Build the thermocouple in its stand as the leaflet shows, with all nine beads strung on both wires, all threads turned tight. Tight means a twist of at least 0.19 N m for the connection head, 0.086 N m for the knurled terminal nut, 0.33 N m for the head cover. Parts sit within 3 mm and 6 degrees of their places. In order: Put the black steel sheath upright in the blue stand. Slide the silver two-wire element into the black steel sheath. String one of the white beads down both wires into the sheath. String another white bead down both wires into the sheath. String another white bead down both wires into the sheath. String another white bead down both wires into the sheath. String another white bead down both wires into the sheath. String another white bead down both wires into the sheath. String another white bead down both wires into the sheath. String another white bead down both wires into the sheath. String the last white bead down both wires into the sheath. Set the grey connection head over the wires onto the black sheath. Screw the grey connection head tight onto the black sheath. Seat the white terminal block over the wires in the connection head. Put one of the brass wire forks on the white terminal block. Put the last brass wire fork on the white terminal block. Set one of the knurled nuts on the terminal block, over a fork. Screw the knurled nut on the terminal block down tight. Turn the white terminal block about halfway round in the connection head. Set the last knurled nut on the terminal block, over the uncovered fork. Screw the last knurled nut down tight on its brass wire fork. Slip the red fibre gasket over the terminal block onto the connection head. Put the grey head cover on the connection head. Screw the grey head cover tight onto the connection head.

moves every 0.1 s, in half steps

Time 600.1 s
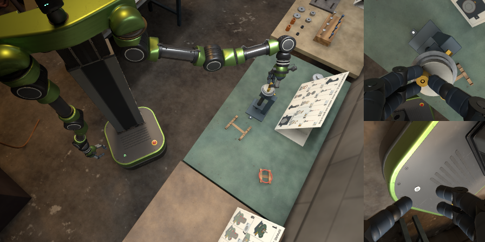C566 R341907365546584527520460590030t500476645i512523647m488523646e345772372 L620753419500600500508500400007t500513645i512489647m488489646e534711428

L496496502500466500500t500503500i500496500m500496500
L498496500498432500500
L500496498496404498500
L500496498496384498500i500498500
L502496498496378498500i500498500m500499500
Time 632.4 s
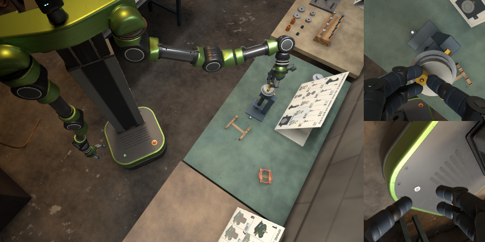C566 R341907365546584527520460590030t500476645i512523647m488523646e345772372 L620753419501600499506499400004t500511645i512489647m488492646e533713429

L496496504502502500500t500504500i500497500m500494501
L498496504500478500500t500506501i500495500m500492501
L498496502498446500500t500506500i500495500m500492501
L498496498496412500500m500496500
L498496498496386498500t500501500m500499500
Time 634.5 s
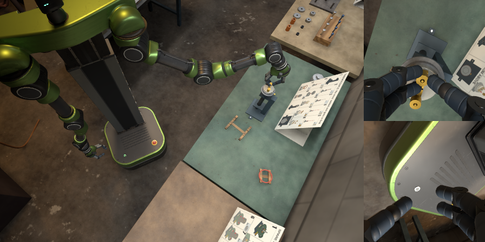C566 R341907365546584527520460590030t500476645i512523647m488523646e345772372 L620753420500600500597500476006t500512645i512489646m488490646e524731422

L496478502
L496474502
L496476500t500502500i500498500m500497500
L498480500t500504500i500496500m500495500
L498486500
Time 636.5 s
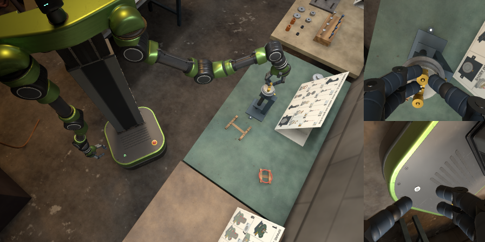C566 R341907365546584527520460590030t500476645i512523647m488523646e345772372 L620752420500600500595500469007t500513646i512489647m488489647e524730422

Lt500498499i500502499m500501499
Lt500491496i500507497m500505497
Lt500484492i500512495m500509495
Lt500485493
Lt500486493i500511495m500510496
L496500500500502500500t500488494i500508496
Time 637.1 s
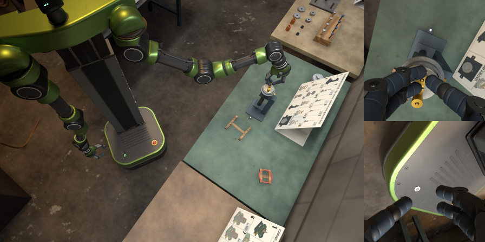C566 R341907365546584527520460590030t500476645i512523647m488523646e345772372 L621752420500600500595500469001t500510644i512494645m488490646e524730423

L494504499500512500500t500495498i500503499m500506498
L496504500500526500500t500495498
L494504501500546500500t500494498i500504498m500507497
L494504501500560500500t500493497
L492504501500562500500
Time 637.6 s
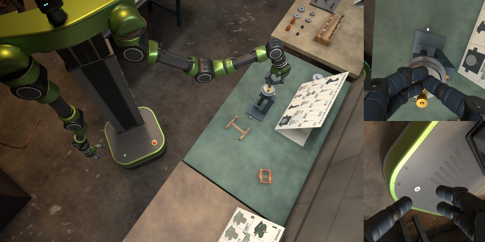C566 R341907365546584527520460590030t500476645i512523647m488523646e345772372 L620752420501600500589499454000t500506643i512496645m488492646e525729424

L492504501500556502500t500491496i500506497m500508496
L492504501500538502500
Lt500490496i500507497m500510496
Lt500489495i500508496m500510495
hold
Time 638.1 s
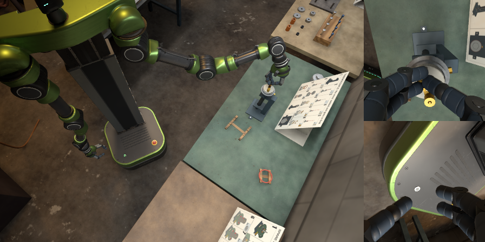C566 R341907365546584527520460590030t500476645i512523647m488523646e345772372 L620752420501600500571499430000t500506643i512496645m488492646e527727426

Lt500487494i500509496m500512495
hold
Lt500489495i500507496m500510495
Lt500498499i500499499m500503498
Lt500507502i500491501m500495500
Lt500511503i500488502m500492501
Lt500512503i500488502m500491501
Lt500512503i500493501m500494501
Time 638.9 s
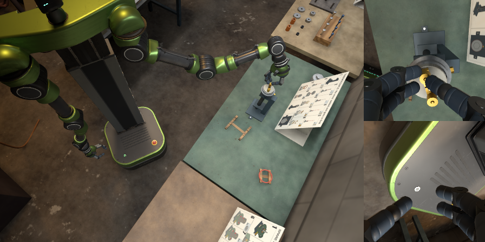C566 R341907365547584527520460590030t500476645i512523647m488523646e345772372 L620751420501600500571499430005t500510643i512488646m488488646e526727426

Lt500512503m500498500
Lt500511503
Lt500504501i500500501
Lt500497499i500501500
Lt500495499
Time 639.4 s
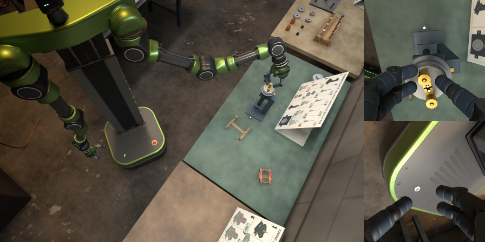C566 R341907365546584527520460590030t500476645i512523647m488523646e345772373 L620753419500600500571500430021t500522646i512483647m488484646e526727426

hold
hold
Lt500499500
L498498502500498500500
L500498500500488500500t500496499i500503500m500502500
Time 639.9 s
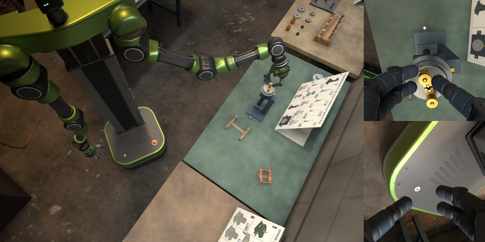C566 R341907365546584527520460590030t500476645i512523647m488523646e345772372 L620753420500600500571500430016t500518645i512484646m488484646e526727426

L502498500500474498500t500499500i500499500m500499500
L502498498500454498500i500500501m500500501
L500498500498440498500i500499500
L500498500500438500500
L498496502500446500500t500496500i500505500m500505500
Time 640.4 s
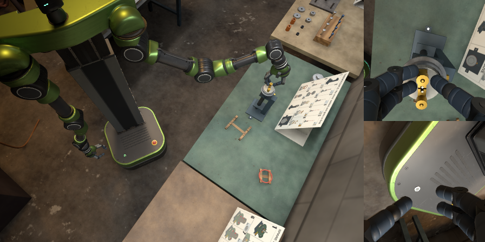C566 R341907365546584527520460590030t500476645i512523647m488523646e345772372 L620753419500600499591500459015t500516645i512485647m488484647e525730424

L498498502500464500500t500495500m500506499
Li500505500m500507499
Lt500500501i500506500m500506500
Lt500501500i500506500m500501500
Lt500498499i500501499m500502499
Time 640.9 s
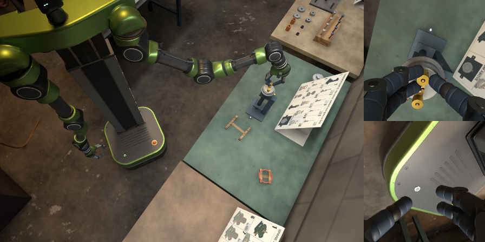C566 R341907365547584527520460590030t500476645i512523647m488523646e345772372 L620752420500600499595499470007t500514646i512491648m488489648e524731423

Lt500490496i500504497m500506497
Lt500485493i500508495m500511495
Lt500485494i500509496m500511495
Lt500487494m500511495
L496498502500502500500t500488495i500510496
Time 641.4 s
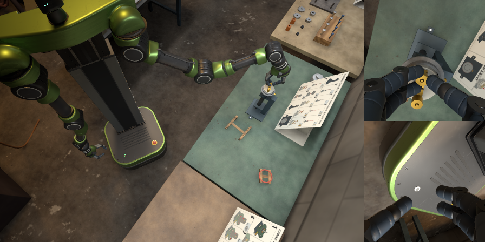C566 R341907365546584527520460590030t500476645i512523647m488523646e345772372 L621753420500600499595500469004t500511645i512491646m488490646e524731422

L496498502500512500500
L496498502500526500500
L494498501500546498500
L494498501500560498500
L494498503500562498500t500487495m500511496
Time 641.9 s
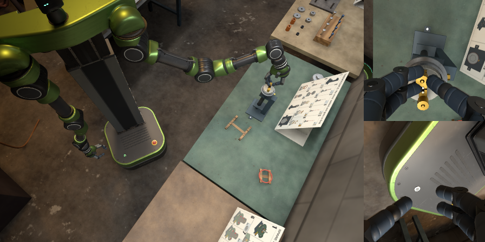C566 R341907365546584527520460590030t500476645i512523647m488523646e345772372 L620753420501600500584499445003t500511645i512491646m488491646e525730424

L492498503500554500500t500485493i500512495m500512495
L494498501500536502500t500483492i500513495m500513495
L494498501t500482491i500512494
Li500511495
Li500511494m500513494
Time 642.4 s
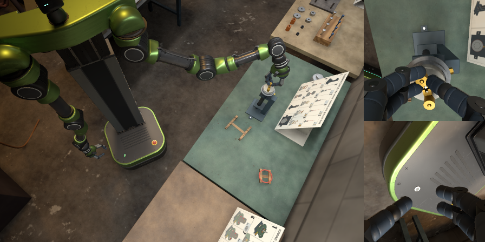C566 R341907365546584527520460590030t500476645i512523647m488523646e345772372 L620753419500600500571500430001t500511644i512493645m488492646e526727426

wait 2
Lt500485493i500509496m500511495
Lt500493497i500502499m500504498
Lt500503500i500494501m500495500
Lt500506501i500491501m500493500
Lt500506501i500491501m500492501
Lt500505501i500492501m500493501
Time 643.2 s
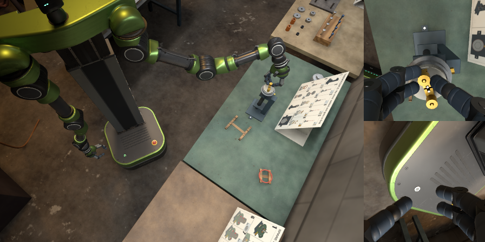C566 R341907365546584527520460590030t500476645i512523647m488523646e345772372 L620753420500600500571500430011t500515645i512488646m488487646e526727426

Li500497500m500497500
Lt500501500m500499500
Lt500499500i500501500m500501500
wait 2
L500496500500488498500t500497499i500501500m500501500
L502494500498474498500t500499500
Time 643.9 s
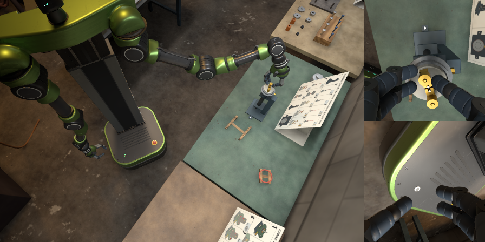C566 R341907365546584527520460590030t500476645i512523647m488523646e345772372 L620753420500600500572500431016t500517646i512484646m488484647e526727426

L502494500498454498500
L502494500498440498500
L500496500500438498500
L498496500500446500500t500495500i500504500m500504500
L496498502500464500500m500505500
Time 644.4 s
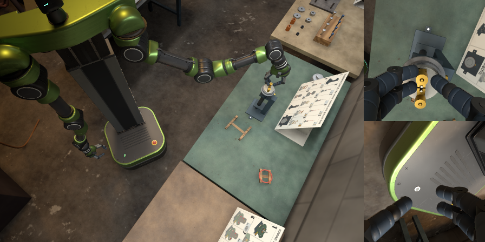C566 R341907365546584527520460590030t500476645i512523647m488523646e345772372 L621752419501600499591499459015t500517646i512484646m488484647e524730423

Lt500494500i500505500m500505500
Lt500494500i500505500m500505500
L498498502t500499500i500505500m500501500
Lt500496498i500502499m500503499
Lt500488494i500507496m500508496
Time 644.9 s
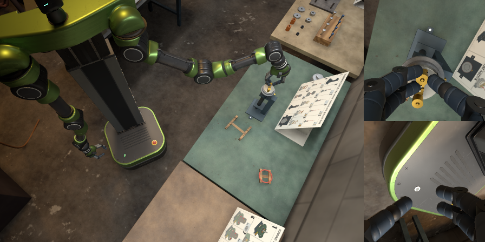C566 R341907365546584527520460590030t500476645i512523647m488523646e345772372 L620752420501600499595499470006t500512646i512489647m488488647e524731423

Lt500482491i500511495m500513494
Lt500486493i500509496m500511495
Lt500487494m500510496
L496498502500502500500i500509496
L496500502500512500500
L496500502500526500500
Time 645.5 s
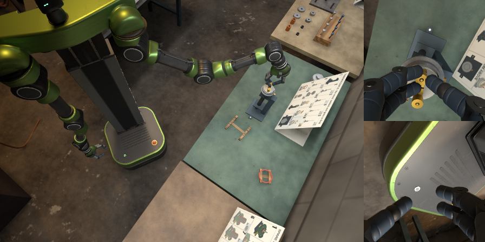C566 R341907365546584527520460590030t500476645i512523647m488523646e345772372 L621752419501600499595499468003t500510645i512490646m488490646e524731423

L494498501500546500500t500486493i500511495m500512495
L494498501500560498500t500484493i500513495m500513495
L492498503500562498500t500483492i500514494m500514494
L492500503500554500500
L492502503500536502500i500510495
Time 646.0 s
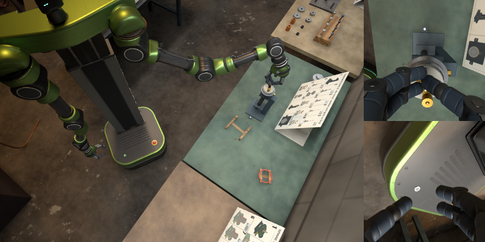C566 R341907365547584527520460590030t500476645i512523647m488523646e345772372 L620752420502600500577498436000t500505643i512494644m488492646e526728425

Lt500488494m500510495
L494506501500508502500
hold
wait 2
Lt500489495i500507497
Lt500498498i500500499m500503498
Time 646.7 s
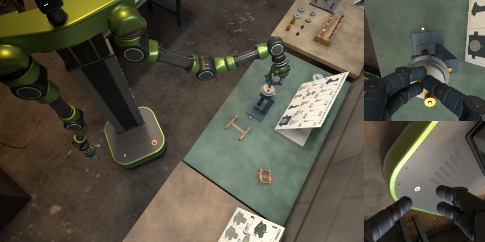C566 R341907365546584527520460590030t500476645i512523647m488523646e345772372 L620752419502600499571498430000t500505643i512494644m488492646e526727426

Lt500508502i500493502m500495501
Lt500512503i500490502m500492501
Lt500513504i500488503m500490502
Lt500513504m500493501
Lt500513503i500497500m500497500
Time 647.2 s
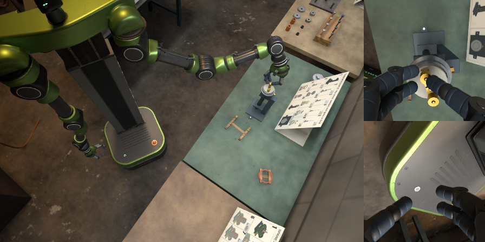C566 R341907365547584527520460590030t500476645i512523647m488523646e345772372 L619751420501600499571499430011t500512644i512484647m488484647e526727426

Lt500512503
Lt500504501i500501500m500501500
Lt500497500
Lt500495499
Lt500495499
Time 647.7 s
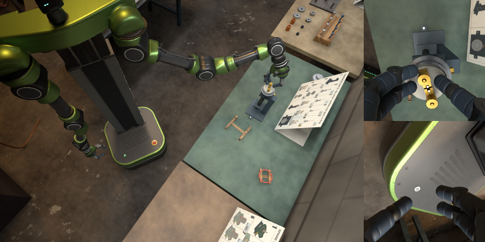C566 R341907365546584527520460590030t500476645i512523647m488523646e345772372 L620753420501600499571499430019t500520646i512484647m488484647e526727426

hold
hold
L498494502t500508500i500491500m500491500
L498490502502500500500t500517500i500483500m500483500
L496486502t500524500i500476500m500476500
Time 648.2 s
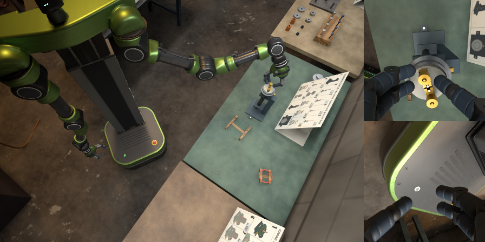C566 R341907365546584527520460590030t500476645i512523647m488523646e345772372 L620752420501600500571499430029t500524646i512478647m488478647e526727426

L496486500
L496486498
L496488496
L496488496
L497490494
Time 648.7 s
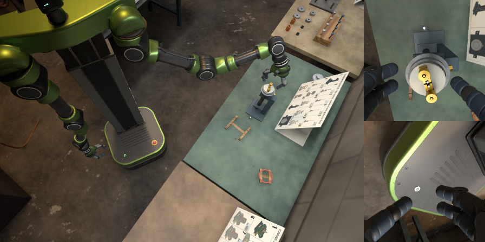C566 R341907365546584527520460590030t500476645i512523647m488523646e345772372 L620750419500600500571500430065t500542646i512460647m488460647e527726426

L495494493
L495496493
L495498493
L495498493
L495498493
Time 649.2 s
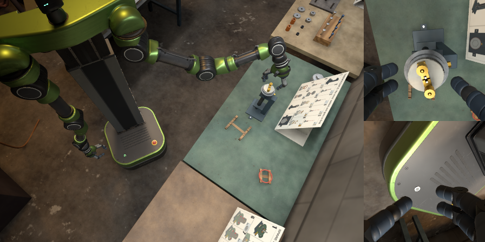C566 R341907365546584527520460590030t500476645i512523647m488523646e345772372 L619750418500600500571500430066t500542646i512459647m488459647e527727425

L495498493
L497498494
L497498494
L495496493
L495496493
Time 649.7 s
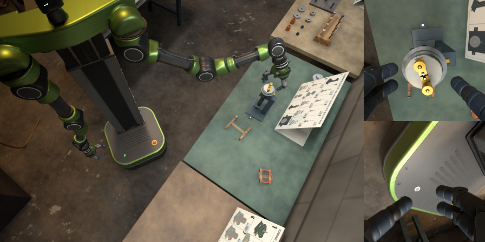C566 R341907365546584527520460590030t500476645i512523647m488523646e345772372 L619750416500600500571500430066t500542646i512459647m488459647e526727424

hold
L496500498
L496510500
L496522500
L496528500
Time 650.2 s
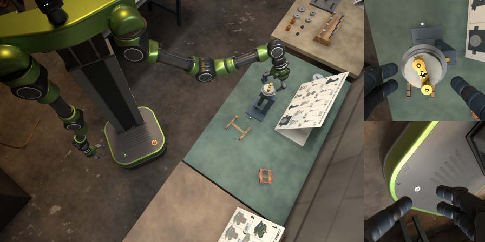C566 R341907365546584527520460590030t500476645i512523647m488523646e345772372 L618751415500600500571500430066t500542646i512459647m488459647e526728424

L498530500
L498524500
L498520502
L496514502
L496508502
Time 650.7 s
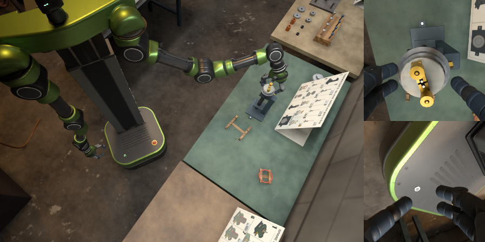C566 R341907365546584527520460590030t500476645i512523647m488523646e345772372 L618757415500600500571500430066t500542646i512459647m488459647e524730423

hold
hold
Lt500496500i500504500m500504500
Lt500495500i500505500m500505500
Li500505500
Lt500495500i500505500m500505500
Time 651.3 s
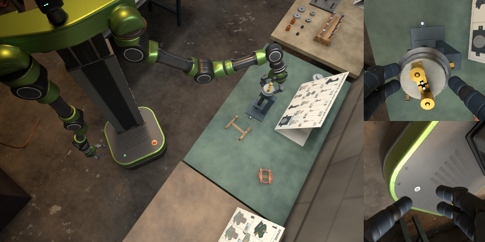C566 R341907365546584527520460590030t500476645i512523647m488523646e345772372 L618757415500600500571500430058t500538646i512463647m488463647e524730423

Lt500495500i500505500m500505500
Lt500495500i500505500m500505500
Lt500495500i500505500m500499500
L498498500t500497499i500502499m500503499
Lt500492498i500506499m500507499
Lt500487497i500510498m500512498
Lt500487497i500511498
Lt500487497i500511498m500512498
Li500511498
Lm500512498
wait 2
L498498502500508500500
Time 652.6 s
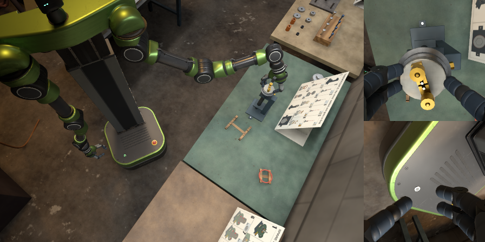C566 R341907365546584527520460590030t500476645i512523647m488523646e345772372 L618758415500600500571500430050t500533645i512467646m488466647e524730423

L498498502500516500500
L498496502500524500500
L496496502500526500500
hold
L498496500498510500500
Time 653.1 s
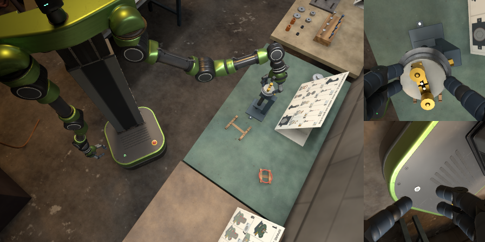C566 R341907365546584527520460590030t500476645i512523647m488523646e345772372 L618758415500600501561500421050t500533645i512467646m488466647e525728424

hold
hold
hold
L496498502
L496498502500502500500
L496498502500506500500
